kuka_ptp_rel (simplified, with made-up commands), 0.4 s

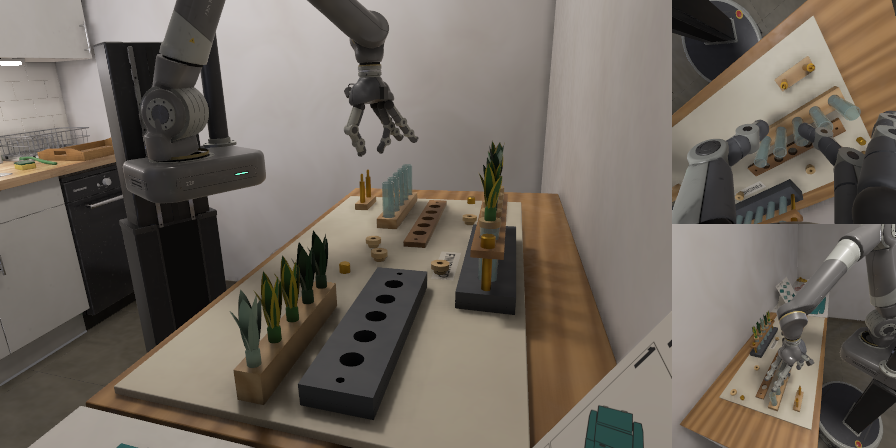R joints -38 19 35 112 -30 63 -21, 237 444 193, 0 -1 -100, 12 99 -1, 39, tips 0 -33 176, 30 122 160, 0 30 178, -30 122 160. Torso joints 811. Camera 1143 -422 380, -74 60 -30, 64 77 -5

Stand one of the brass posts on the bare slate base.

PTP_REL {A1 -9.84, A2 6.71, A3 -0.49, A4 -3.30, A5 -4.03, A6 -2.58, A7 13.43}
GRIP(40.5)
